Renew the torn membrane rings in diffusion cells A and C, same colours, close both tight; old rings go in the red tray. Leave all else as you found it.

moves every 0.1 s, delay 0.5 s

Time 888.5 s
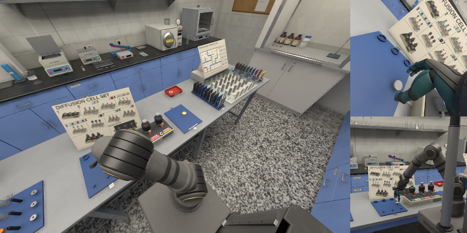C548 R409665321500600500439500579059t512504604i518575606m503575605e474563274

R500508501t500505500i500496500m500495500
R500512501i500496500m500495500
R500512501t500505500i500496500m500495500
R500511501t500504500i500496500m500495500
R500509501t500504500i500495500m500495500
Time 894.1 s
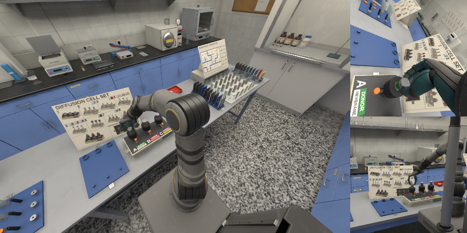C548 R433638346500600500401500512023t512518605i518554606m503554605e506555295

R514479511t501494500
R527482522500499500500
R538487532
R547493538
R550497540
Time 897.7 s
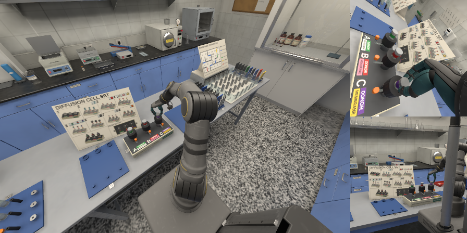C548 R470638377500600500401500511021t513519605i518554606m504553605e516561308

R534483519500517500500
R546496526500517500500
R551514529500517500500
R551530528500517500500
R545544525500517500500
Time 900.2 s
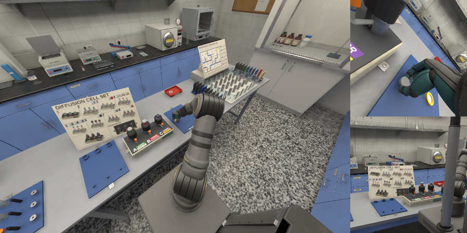C548 R500672394500600500438500578023t512519605i518555606m503554605e527571319

R499472500500515500500t500486500i500516499m500515500
R497459499500517499500t500485500i500515499m500516500
R492447497500517500500t500491500
R486439493500517500500
R477437488500517500500
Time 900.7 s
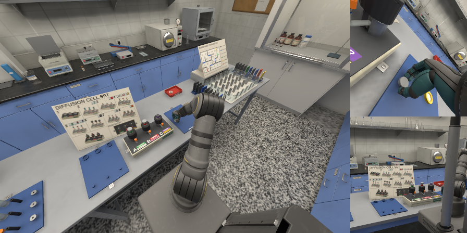C548 R500669394500600500445500584039t512513605i518565606m503564605e525570318

R468441483500517500500
R457449478500518500500
R450460473500518500500
R444474470500518500500
R444489470500518500500
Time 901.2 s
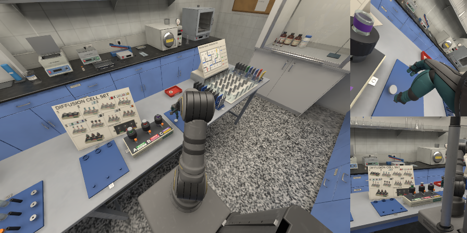C548 R495647391500600500467500594063t512501605i518577605m503577605e511558304

R457513478500518500500
R475533488500518500500
R489539496500518500500
R496533499500520500500
R499521500500534500500
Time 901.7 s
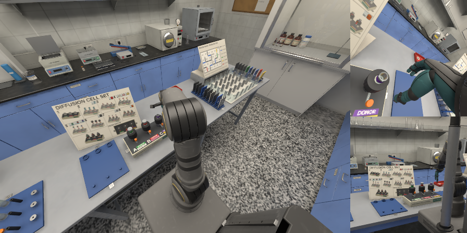C548 R474635379500600500491500600063t512501605i518577605m503577605e503553288

R500510501500551500500
R500503501501564500500
R499500501501570500500
R499499500501572499500
R499500499500572500500
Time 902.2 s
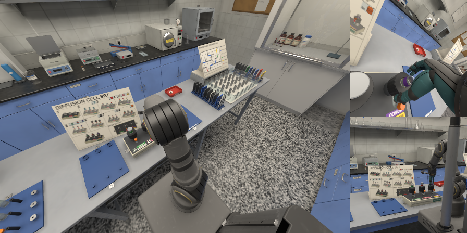C548 R470648377500600499526501597063t512501605i518577605m503577605e491557290

R499501499499571500500
R499501499499571500500
R499501500499571500500
R500501500499568501500
R500501500499549501500
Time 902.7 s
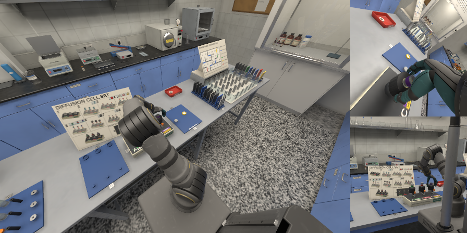C548 R470647378500600501591500541063t512501605i518577605m503577605e473569297

hold
hold
hold
hold
hold
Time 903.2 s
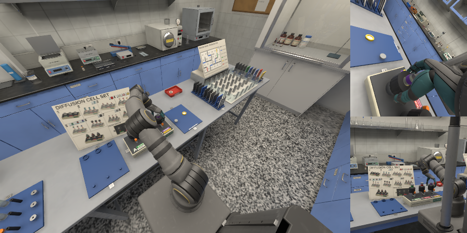C548 R470648377501600501584500445063t512501605i518577605m503577605e470587315

Rt501504500i500494500m500495500
hold
Ri500494500m500495500
R501499500500499500500t500504500i500494500m500495500
R501500500500498500500t500504500i500499500m500495500
R500500500500497500500t500504500m500498500
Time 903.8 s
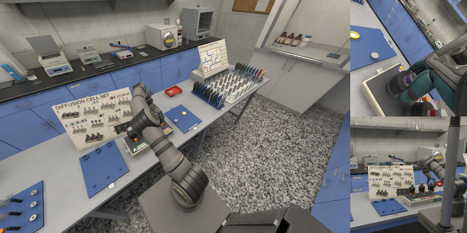C548 R470648377500600500581500442063t512501605i518577605m503577605e471589317

R500500500500494500500t500504500m500501500
R500499500500490500500t500504500
R500499499500485500500i500496500m500497499
R500500499500478500500t500515498i499488499m500492498
R500499499500464500500t501527495i499480498m500489498
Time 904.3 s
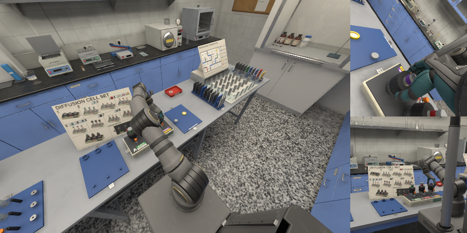C548 R470648377500600500582500443051t513507605i518571605m503570606e471588317

R501499499500449500500t500531492i499479497m501489498
R501499499500438500500t498532491i500477496m501489498e507457458
R502499500500433499500
R502499500500431499500t496532492
R502499500500431500500t497532491
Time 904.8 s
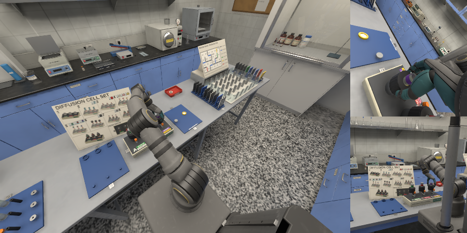C548 R470648377500600500592500460047t515509605i517570605m503569605e469584311

R502499500500432500500
R502500500500432500500
R502500500500432500500
R502500500500434500500
R502500500500443500500
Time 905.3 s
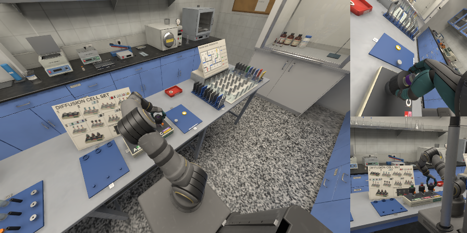C548 R470648377500600500589500545046t514509605i517568605m503568605e476566295

R502500501500454501500
R502500501500462501500
R502500502500465500500
R503500502500466500500e531500514
R502500502500466500500
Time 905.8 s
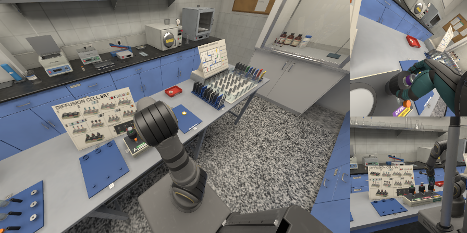C548 R470648377500600499513501599046t513510604i518569605m503568605e494556291

R502500502499465501500
R501500503499462502500
R501500503499452502500
R500499503499442502500e529519535
R500499503499435502500
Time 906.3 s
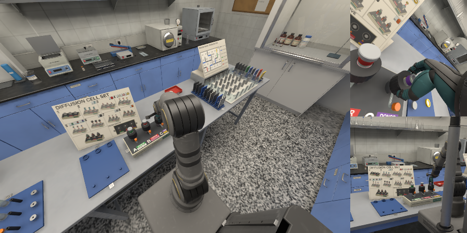C548 R470648377501600500458501591046t512511604i518569605m503569605e507555296

R500499503499433502500
R499499503499432501500
R499499503499432501500
R499500502499432500500
R499500502499433500500
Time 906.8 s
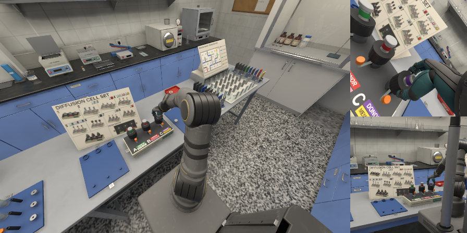C547 R470648377502600501407501537046t512510604i517569605m503568605e518560307

R499500501499433500500
R499500501499435499500
R500500501499442499500
R500500501499454499500
R500500501499471499500
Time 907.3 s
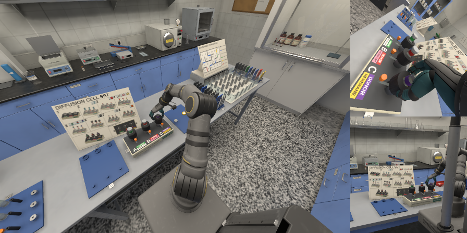C548 R469648377500600501412501452046t513509604i518568605m503568605e518576326

hold
hold
hold
hold
Rt500522496i500486498m500493499
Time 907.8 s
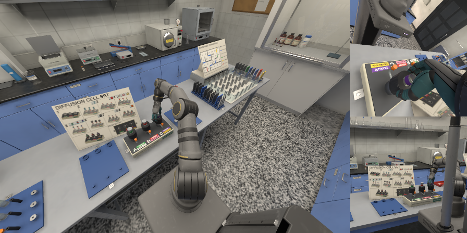C548 R470647377500600501476501403046t513510604i518568605m503568605e506590334

R500500501499502500500t500505500i500497500m500498500
R500500501499504500500t500499500i500501500m500501500
R500500500499506500500t500499500i500501500m500501500
R500500500500512500500t500499500i500502500m500502500
R501499500500520500500t500498500i499502500m500502500
R501499500500536501500t500493500i499506500m500507500
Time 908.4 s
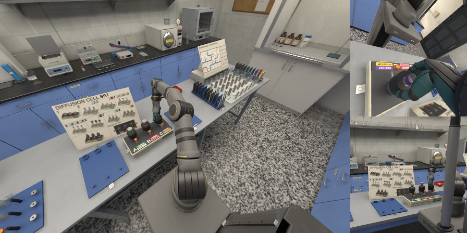C548 R470647377500600500483500401048t513509604i518569605m503569605e505591334

R501499500500552501500i500507500
R501499500500563501500t500497500i500504500m500503500
R501499500499568501500i500499500
R501499500499569501500t500502500
R501499500499569501500
